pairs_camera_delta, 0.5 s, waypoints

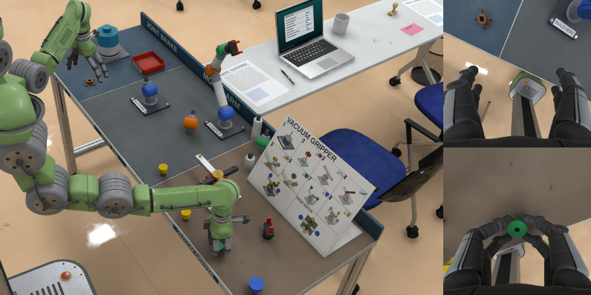R -12 313 1655, -7 71 70, 20 69 -69, 16, tips 18 -16 146, 18 16 145, -18 17 145, -18 -16 146. L -515 -294 1995, -5 71 71, 88 37 -30, 126, tips 18 74 147, 18 -74 147, -18 -74 147, -18 74 147. Base. Camera 1400, 7 -72 -70

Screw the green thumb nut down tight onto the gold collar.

R: position x=+2 y=-44 z=-14 rotation rx=+0.3 ry=-3.2 rz=-3.2 grip=-16 thumb thumb_x=+0 thumb_y=+7 thumb_z=-3 index index_x=+0 index_y=-11 index_z=-4 middle middle_x=+0 middle_y=-11 middle_z=-4 ring ring_x=+0 ring_y=+12 ring_z=-4 | L: position x=+0 y=+0 z=+0 | base forward=+0 left=+0 turn_left=+0.0
